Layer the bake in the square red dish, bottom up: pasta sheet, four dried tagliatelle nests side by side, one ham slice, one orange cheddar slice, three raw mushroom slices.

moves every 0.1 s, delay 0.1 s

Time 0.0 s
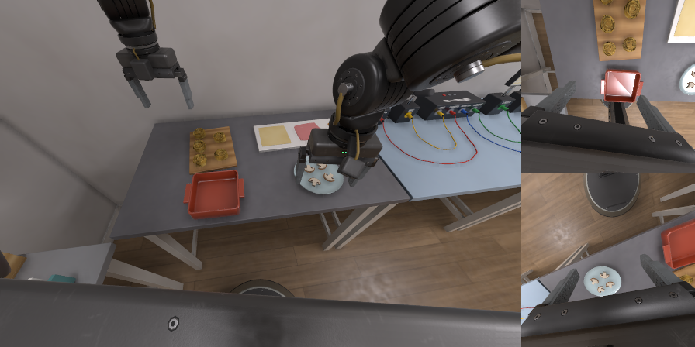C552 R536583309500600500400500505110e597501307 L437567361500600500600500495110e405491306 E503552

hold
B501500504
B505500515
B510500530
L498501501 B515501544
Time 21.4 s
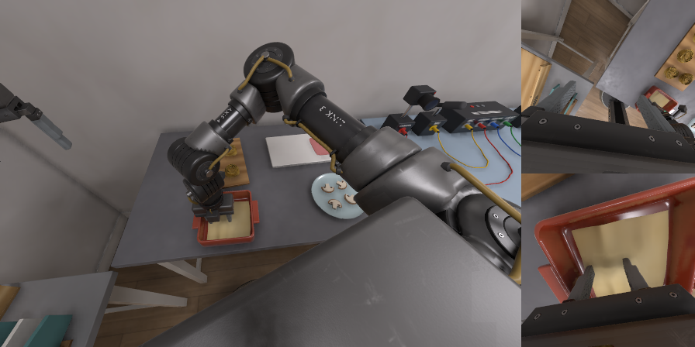C552 R465642312500600500600500510051e505543346 L382567314500600500590500544110e381491251 E474552

hold
R500500500
R500499500
R500497500
R500495500
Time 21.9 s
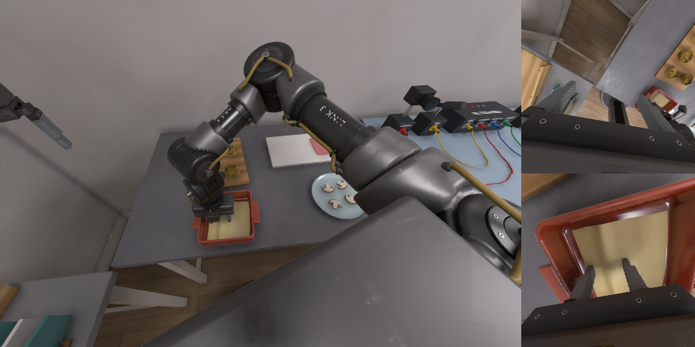C552 R466642312500600500600500510049e506542346 L382567314500600500590500544110e381491251 E474552

R500495500
hold
hold
hold
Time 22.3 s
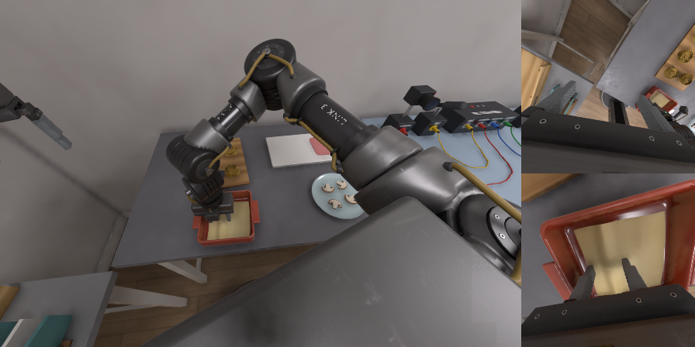C552 R466641312500600500600500510049e506541346 L382567314500600500590500544110e381491251 E474552

R501491500
R500480501500501500500
R497466508500504500500e509471500
R493459517500508500521e512467500
R489466530500514500500e514474502
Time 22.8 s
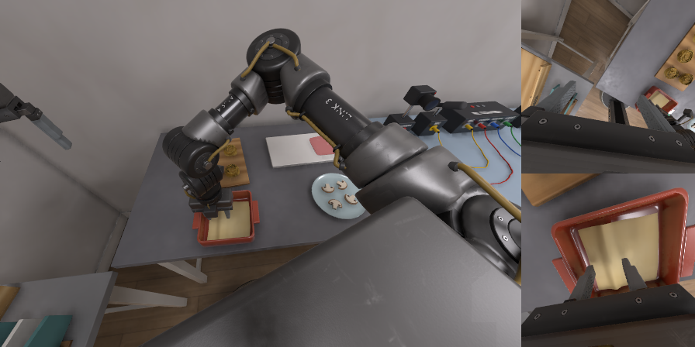C552 R465634313500600500600500508049e508536346 L382567314500600500590500544110e381491251 E474552

R486479540500518500500
R484491546500520500500
R483496548500521500500
R483499547500521500500
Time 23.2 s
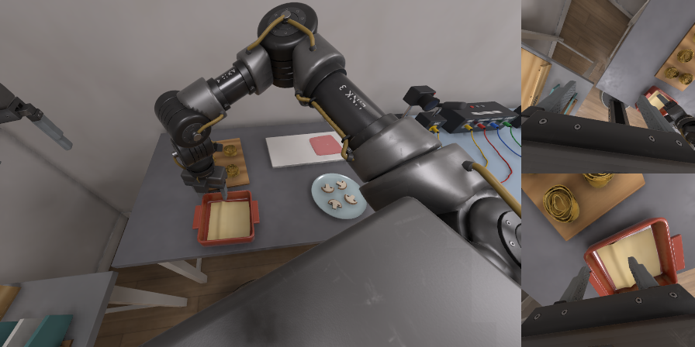C552 R460624327500600500599500485070e512529347 L382567314500600500590500544110e381491251 E474552

R483501546500521500500
R483504546500521500500
R484508544501520501500
R488512533501515501500
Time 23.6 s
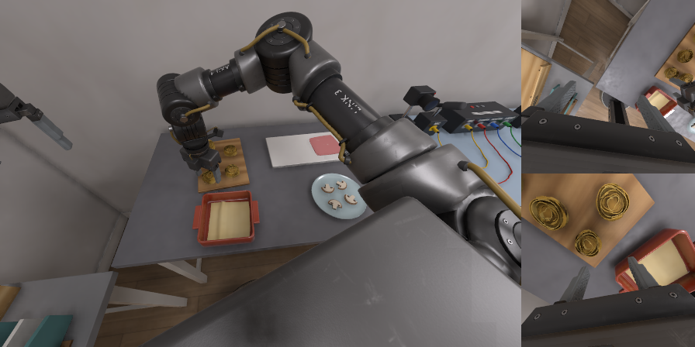C552 R453624346500600499590499457070e510533347 L382567314500600500590500544110e381491251 E474552

R492515521501509500500
R496511509500504500500
hold
hold
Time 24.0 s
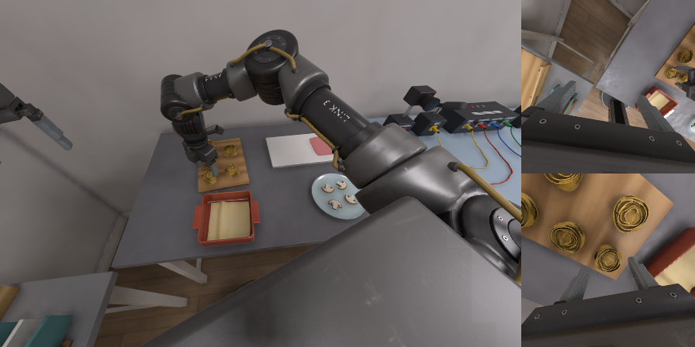C552 R449629355500600499583500444070e506538345 L382567314500600500590500544110e381491251 E474552

R501500500
hold
hold
R499505499
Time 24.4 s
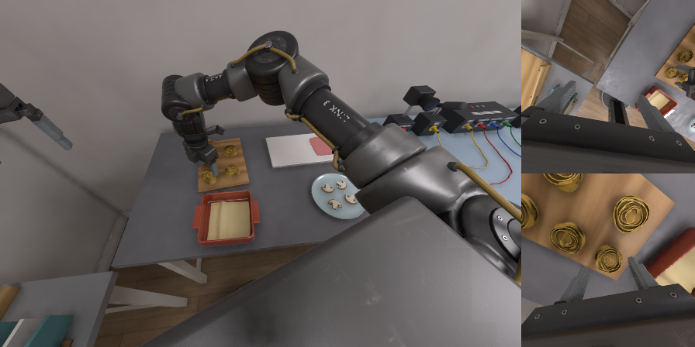C552 R449629355500600500583500444070e507538346 L382567314500600500590500544110e381491251 E474552

R499511498501500500497
R499519498e494510498
R499523499500500500497
R500521500
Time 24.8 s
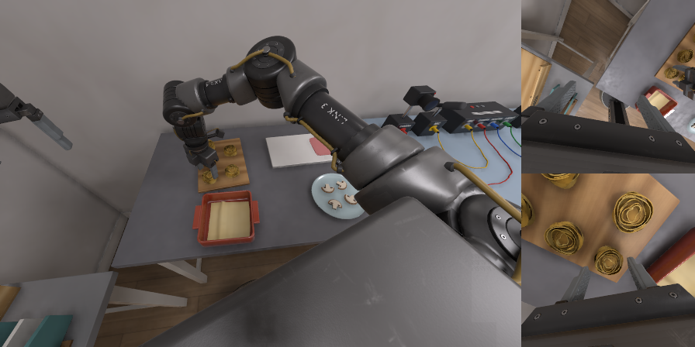C552 R449633355500600500583500444067e506541346 L382567314500600500590500544110e381491251 E474552

R500514500
R500507500
hold
hold
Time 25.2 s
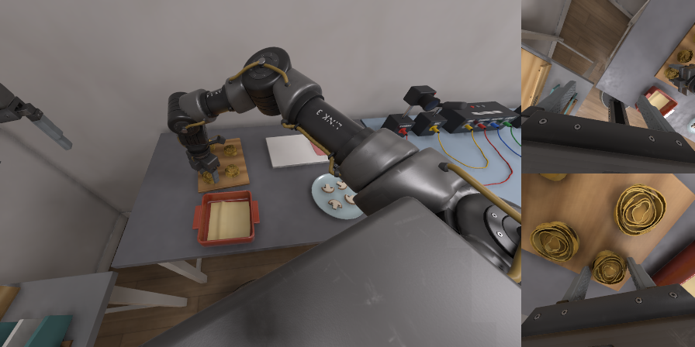C552 R449639355500600500583500444065e505545345 L382567314500600500590500544110e381491251 E474552

R500499500500500500497
R500499500500500500496
hold
R500500500500500500497
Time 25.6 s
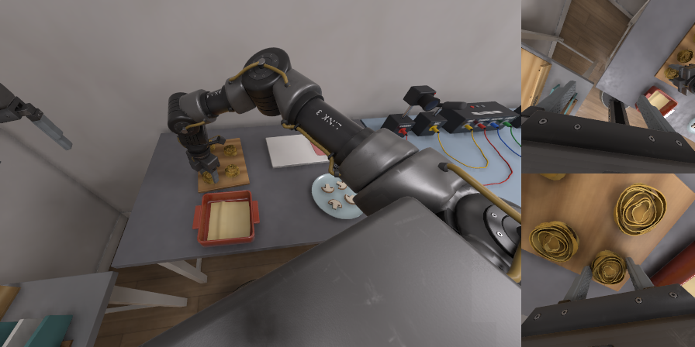C552 R449639355500600500583500444061e505545345 L382567314500600500590500544110e381491251 E474552

hold
R500500500500500500497
hold
hold
R501500500500500500497
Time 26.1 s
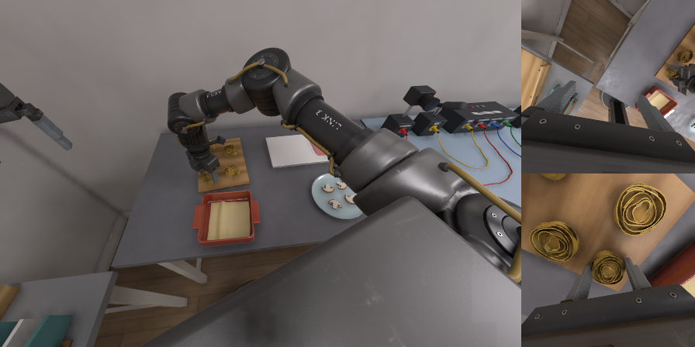C552 R449640355500600500583500444056e505545345 L382567314500600500590500544110e381491251 E474552

hold
hold
hold
R500492500
